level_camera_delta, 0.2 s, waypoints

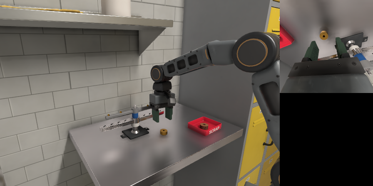R 94 315 689, 3 100 -8, -91 -1 -41, 52. Base. Camera 400, 0 29 96, 100 1 0

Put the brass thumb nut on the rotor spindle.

R504515501505485502500 B500500500
